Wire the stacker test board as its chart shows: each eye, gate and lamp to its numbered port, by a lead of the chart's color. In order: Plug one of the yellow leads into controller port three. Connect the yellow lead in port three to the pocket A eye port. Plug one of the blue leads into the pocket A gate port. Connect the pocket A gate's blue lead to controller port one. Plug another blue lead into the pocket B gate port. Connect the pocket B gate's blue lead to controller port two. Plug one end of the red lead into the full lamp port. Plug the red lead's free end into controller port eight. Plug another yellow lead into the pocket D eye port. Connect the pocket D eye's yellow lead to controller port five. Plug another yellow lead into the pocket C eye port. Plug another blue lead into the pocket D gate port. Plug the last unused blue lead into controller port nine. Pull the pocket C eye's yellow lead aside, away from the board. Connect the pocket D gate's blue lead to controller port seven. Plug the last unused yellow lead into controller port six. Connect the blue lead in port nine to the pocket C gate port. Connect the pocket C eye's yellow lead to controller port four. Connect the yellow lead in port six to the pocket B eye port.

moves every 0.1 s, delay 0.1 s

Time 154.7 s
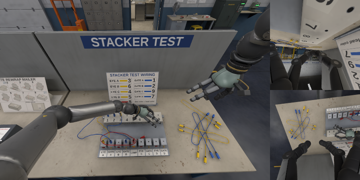C545 R594591327500600500400500500023t500479645i523603629m500519646r477603629e624497261 L540673362576560526468499595000t500509645i523398630m500495647r477398630e425598307 E500545

L499482499t500501498i500503502m500502497r500503503
L498470499498498500500t500509500m500490500r500498498
L496463499494493499500t500513500m500484500r500496496
L495462499491488499500i500495496
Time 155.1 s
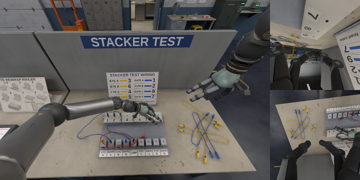C545 R594591327500600500400500500023t500479645i523603629m500519646r477603629e624497261 L539662362575561527464503593008t500514644i523406636m500489646r477400631e421594308 E500545

L494466497489486499500t500507501m500491501
L492470496489485498500t500503500
L489475497489485498500i500496497m500499500
L486476496489485498500i500496497r500499500
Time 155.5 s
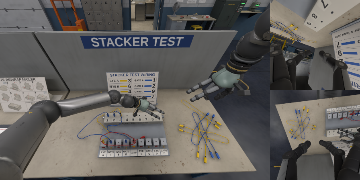C545 R594591327500600500400500500023t500479645i523603629m500519646r477603629e624497261 L536650361570564532447517583023t500521645i523403634m500480647r477398629e417591308 E500545

L483477495489485498500i500496496e489490500
L481480494489485498500i500496497
L478484494490484497500i500496496
L475488493490484497500i500496496
